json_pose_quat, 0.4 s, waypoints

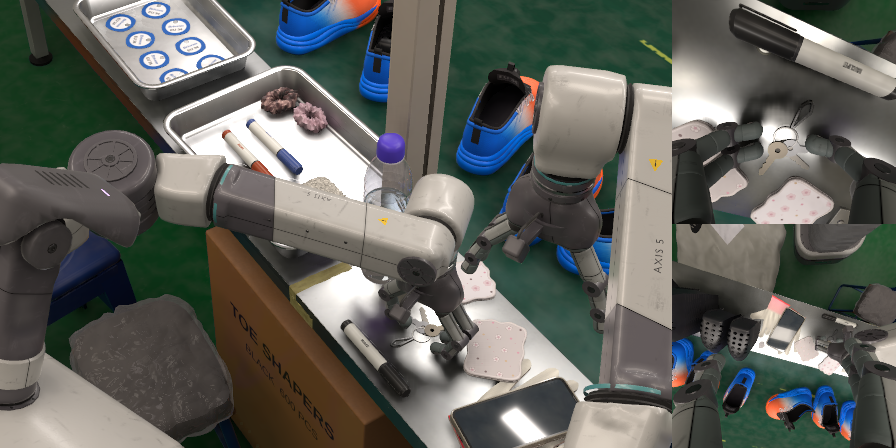R 583 -347 311, 0 0 -100, 0 100 0, 126, tips 0 -75 146, 12 74 147, -12 74 147. L 679 -172 1, 0 0 -100, 4 100 0, 40, tips 0 29 129, 12 -28 131, -12 -28 131. Camera -162 -609 1182, 57 40 -72, 59 -81 2
{"right": {"position": [0.583, -0.347, 0.311], "rotation": [0.002, 0.000, -1.000, -0.001], "gripper": 0.126, "thumb": [0.000, -0.075, 0.146], "index": [0.012, 0.074, 0.147], "middle": [-0.012, 0.074, 0.147]}, "left": {"position": [0.679, -0.172, 0.001], "rotation": [0.001, -0.019, -1.000, -0.002], "gripper": 0.040, "thumb": [0.000, 0.029, 0.129], "index": [0.012, -0.028, 0.131], "middle": [-0.012, -0.028, 0.131]}}

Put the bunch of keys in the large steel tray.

{"right": {"position": [0.582, -0.347, 0.311], "rotation": [0.001, 0.000, -1.000, 0.000]}, "left": {"position": [0.678, -0.173, -0.003], "rotation": [0.001, -0.018, -1.000, -0.001], "index": [0.012, -0.028, 0.130], "middle": [-0.012, -0.027, 0.131]}}
